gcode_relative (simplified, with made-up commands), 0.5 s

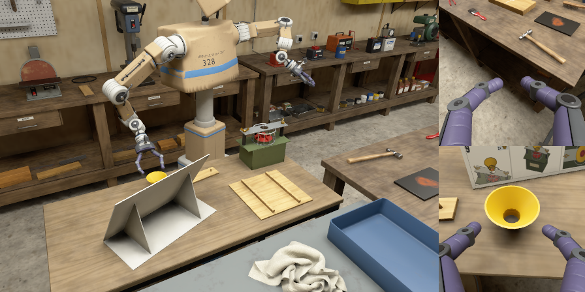R 148 -499 71, 78 -27 -57, -32 -95 0, 81, tips 0 -49 146, 0 49 147. L 422 449 318, 76 31 -57, 38 -93 -1, 23, tips 0 20 146, 0 -19 146. Base. Camera 1235 -1243 924, -58 65 -49, 74 67 1

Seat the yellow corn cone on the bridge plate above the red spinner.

T1 G91 G1 X31.2 Y-11.6 Z-24.4 A0.0 B0.0 C0.0 S81.7
T2 G91 G1 X0.0 Y-0.1 Z0.0 A0.0 B0.0 C0.0 S23.3
